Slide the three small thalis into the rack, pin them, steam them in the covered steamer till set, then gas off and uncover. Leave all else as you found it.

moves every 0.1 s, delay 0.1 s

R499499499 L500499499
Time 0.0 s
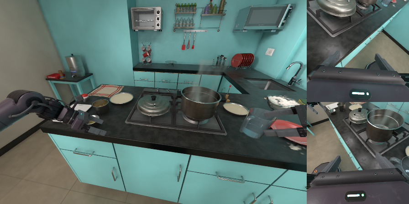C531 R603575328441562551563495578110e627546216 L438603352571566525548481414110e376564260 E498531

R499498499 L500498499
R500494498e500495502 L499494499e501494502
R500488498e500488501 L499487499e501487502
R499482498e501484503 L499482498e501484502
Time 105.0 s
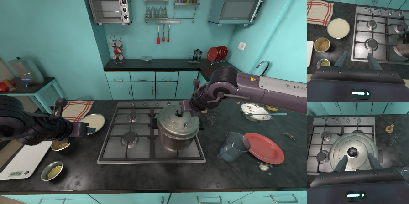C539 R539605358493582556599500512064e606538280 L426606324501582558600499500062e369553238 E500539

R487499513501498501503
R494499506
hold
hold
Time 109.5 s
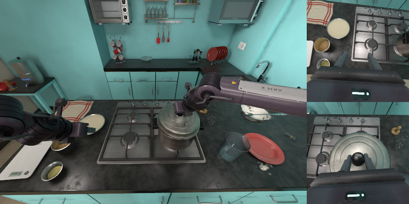C539 R536614362492582556599500515038e604542284 L426606324501582558600499500062e369553238 E500539

R501506498e498501502
Re498501502
R501500498
hold
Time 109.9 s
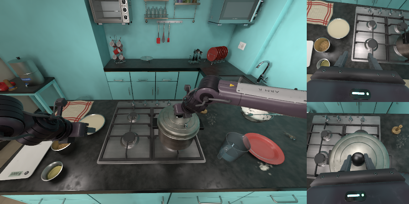C539 R536616362492582556599500515038e604542284 L426606324501582558600499500062e369553238 E500539

hold
hold
R500500499501500500524
hold
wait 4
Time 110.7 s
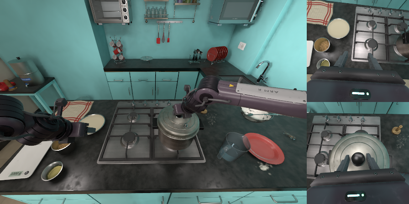C539 R536616362492582557599500515062e603542284 L426606324501582558600499500062e369553238 E500539

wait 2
R501498498
R502493495
R502485492
R505477487
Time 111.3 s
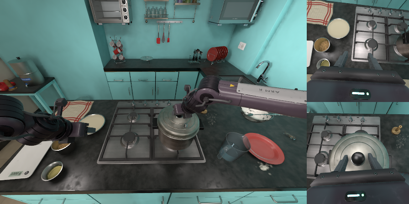C539 R536615361492582557599499515062e604542284 L426606324501582557600499500062e369553238 E500539

R510473481500501500500
R521481473500503500500
R532492467500504500500
R538499465500504500500
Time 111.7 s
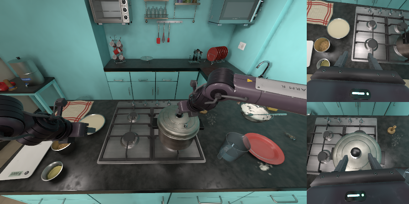C539 R543605351493582557599500512062e613540273 L426606324501582558600499500062e369553238 E500539

R539501465500504500500e528509462
R539501465500504500500e526510458
R537501466500504500500
R532501470500504500500
